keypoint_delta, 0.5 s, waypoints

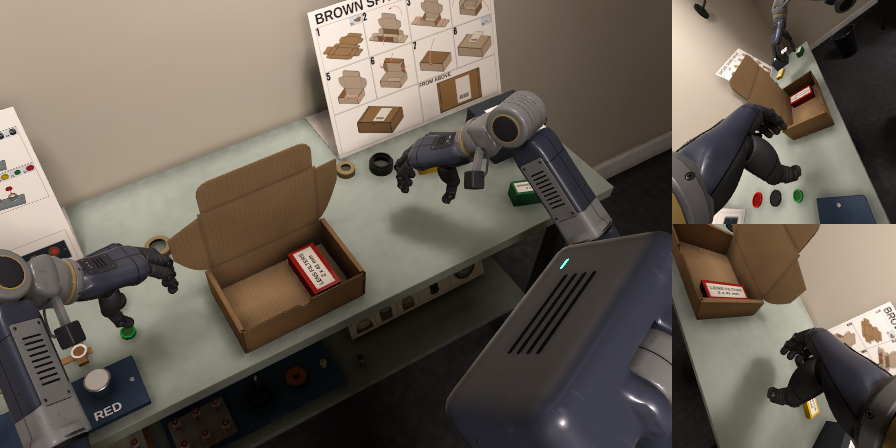R 140 840 794, 1 99 10, -92 -3 39, 57, tips 15 11 125, 21 83 125, 4 83 126, -12 84 122, -27 86 110. L -290 806 544, 15 98 14, -72 21 -66, 62, tips 15 -8 124, 21 -85 125, 4 -85 125, -12 -86 122, -28 -88 109. Base. Camera 1758, -2 76 65, 100 2 0

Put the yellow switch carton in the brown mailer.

R550503596461507490518489545t500500500i500500500m500500500r500500500l500500500 L500500500503500503497502497t500500500i500501500m500500500r500500500l500500500 B500500500
